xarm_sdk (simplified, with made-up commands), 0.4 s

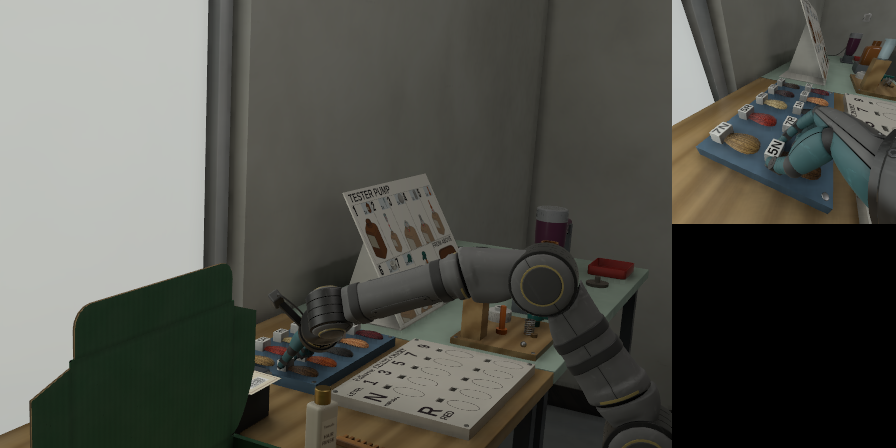R 632 -14 16, 64 -1 -77, 0 -100 1, 12, tips 13 21 104, 13 55 105, 5 37 60. Base. Camera -80 1161 521, 47 -86 -19, -87 -48 5
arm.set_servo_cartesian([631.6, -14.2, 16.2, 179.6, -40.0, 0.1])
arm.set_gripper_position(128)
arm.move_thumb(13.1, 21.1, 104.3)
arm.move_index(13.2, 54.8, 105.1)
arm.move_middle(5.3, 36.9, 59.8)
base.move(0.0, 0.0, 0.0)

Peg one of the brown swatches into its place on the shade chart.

arm.set_servo_cartesian([627.3, -17.2, 41.0, 179.6, -40.0, 0.1])
arm.set_gripper_position(0)
arm.move_thumb(14.0, 32.3, 101.6)
arm.move_index(14.6, 44.2, 101.8)
arm.move_middle(5.3, 36.9, 56.8)
base.move(-0.2, 0.0, 0.0)
